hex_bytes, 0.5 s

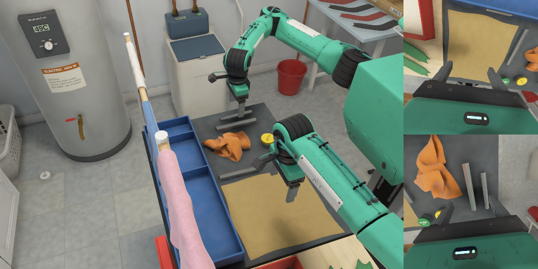R 96 817 946, 1 100 0, -28 0 96, 86. L 189 747 527, 1 100 0, -29 0 96, 86. Base. Camera 923, -3 71 70, 100 5 0

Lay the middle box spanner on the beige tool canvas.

7FE8088F07ED80A80168A8D8C4B9527F380582D665800800800
